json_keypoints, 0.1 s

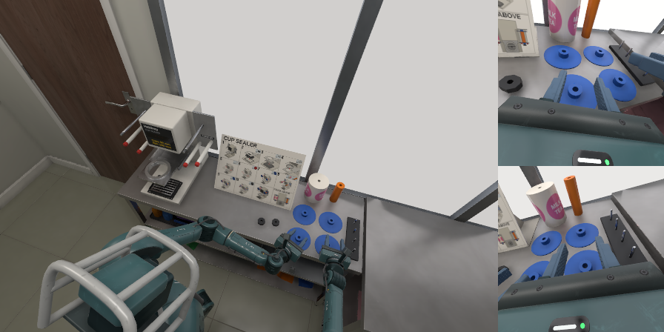R 737 -84 76, 77 54 -34, 57 -82 0, 50. L 639 24 48, 92 20 -34, 21 -98 0, 50. Base. Camera 162 -208 1077, 40 51 -76, 81 -59 3
{"right": {"points": [644.7, -149.1, 117.6, 716.9, -55.8, 76.4, 757.0, -113.0, 76.2]}, "left": {"points": [529.1, -0.1, 89.7, 646.5, -10.3, 48.4, 631.8, 57.7, 48.4]}, "base": [0.0, 0.0, 0.000]}

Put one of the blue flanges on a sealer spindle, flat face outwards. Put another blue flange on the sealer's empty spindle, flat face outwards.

{"right": {"points": [645.8, -141.5, 92.9, 717.3, -47.6, 51.8, 757.8, -104.6, 51.5]}, "left": {"points": [542.7, 4.9, 89.2, 660.2, -4.6, 48.0, 645.2, 63.3, 48.0]}, "base": [-0.1, 0.0, 0.000]}
